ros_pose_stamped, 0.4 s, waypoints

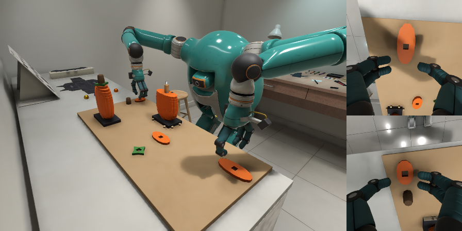R 375 -236 844, 0 1 -100, 6 100 1, 51, tips 0 -35 132, 12 33 133, -12 34 133. L 433 391 876, 0 -1 -100, 100 0 0, 51, tips 0 35 132, 12 -33 133, -12 -33 133. Base. Camera 853 632 1206, -57 -69 -44, -77 63 1
right_pose: {position: {x: 0.3755, y: -0.2363, z: 0.8440}, orientation: {x: -0.032, y: -0.999, z: -0.003, w: 0.002}}
right_gripper: {position: 0.0513}
right_thumb: {thumb_x: 0.0000, thumb_y: -0.0349, thumb_z: 0.1316}
right_index: {index_x: 0.0115, index_y: 0.0333, index_z: 0.1325}
right_middle: {middle_x: -0.0115, middle_y: 0.0338, middle_z: 0.1329}
left_pose: {position: {x: 0.4330, y: 0.3915, z: 0.8757}, orientation: {x: 0.708, y: 0.706, z: -0.001, w: 0.005}}
left_gripper: {position: 0.0511}
left_thumb: {thumb_x: 0.0000, thumb_y: 0.0348, thumb_z: 0.1317}
left_index: {index_x: 0.0115, index_y: -0.0334, index_z: 0.1328}
left_middle: {middle_x: -0.0115, middle_y: -0.0334, middle_z: 0.1327}
base: {forward: 0.0000, left: 0.0000, turn_left: 0.000}

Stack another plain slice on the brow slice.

right_pose: {position: {x: 0.3757, y: -0.2365, z: 0.8441}, orientation: {x: -0.032, y: -0.999, z: -0.003, w: 0.002}}
right_index: {index_x: 0.0115, index_y: 0.0334, index_z: 0.1324}
right_middle: {middle_x: -0.0115, middle_y: 0.0335, middle_z: 0.1328}
left_pose: {position: {x: 0.4353, y: 0.4157, z: 0.8457}, orientation: {x: 0.709, y: 0.705, z: 0.002, w: 0.002}}
left_thumb: {thumb_x: 0.0000, thumb_y: 0.0349, thumb_z: 0.1316}
left_index: {index_x: 0.0115, index_y: -0.0341, index_z: 0.1328}
left_middle: {middle_x: -0.0115, middle_y: -0.0340, middle_z: 0.1328}
base: {forward: -0.0002, left: -0.0001, turn_left: 0.000}
